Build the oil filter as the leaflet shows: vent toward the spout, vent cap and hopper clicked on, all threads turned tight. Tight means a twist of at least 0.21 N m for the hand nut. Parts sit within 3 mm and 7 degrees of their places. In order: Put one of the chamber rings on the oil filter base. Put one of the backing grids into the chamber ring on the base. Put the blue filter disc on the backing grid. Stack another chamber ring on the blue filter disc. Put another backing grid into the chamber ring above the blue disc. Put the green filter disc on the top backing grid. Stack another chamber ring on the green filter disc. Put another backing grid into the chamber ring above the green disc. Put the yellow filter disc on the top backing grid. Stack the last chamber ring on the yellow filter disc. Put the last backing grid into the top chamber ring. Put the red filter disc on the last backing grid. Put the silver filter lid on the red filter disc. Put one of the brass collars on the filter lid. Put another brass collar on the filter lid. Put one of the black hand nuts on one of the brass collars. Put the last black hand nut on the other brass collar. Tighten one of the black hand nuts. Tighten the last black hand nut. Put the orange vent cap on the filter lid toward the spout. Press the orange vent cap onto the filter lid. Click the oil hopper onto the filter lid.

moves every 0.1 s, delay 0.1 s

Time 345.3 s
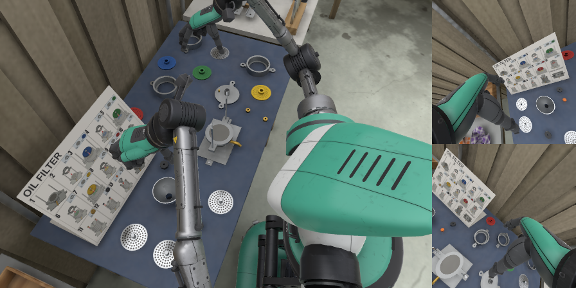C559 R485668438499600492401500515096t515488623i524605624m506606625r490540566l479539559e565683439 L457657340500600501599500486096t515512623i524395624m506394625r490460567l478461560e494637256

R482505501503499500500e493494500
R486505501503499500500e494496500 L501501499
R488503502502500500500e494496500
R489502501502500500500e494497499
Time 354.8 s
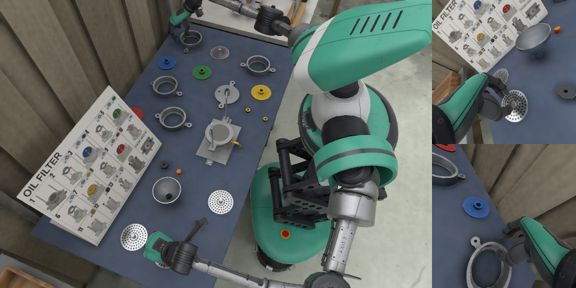C559 R455749548500600500402500479026t515526624i524568626m506567625r490540566l479539559e548699511 L457746309500600500585500447024t515473624i524433626m506434625r490460566l479461559e558694272

R500510500
R500505500
hold
hold
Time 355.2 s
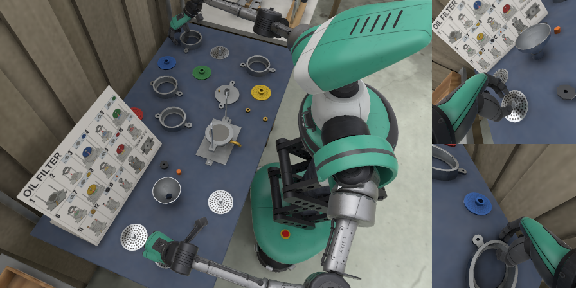C559 R455754548500600500402500479026t515526624i524568626m506567625r490540566l479539559e547700510 L457746309500600500585500447024t515473624i524433626m506434625r490460566l479461559e557694272

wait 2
Rt500502501i500496500m500498501
Rt500504501i500494500m500496501
Rt500505500i500494500m500495500
Rt500506500i500494500m500494500
Rt500506500i500494500m500494500
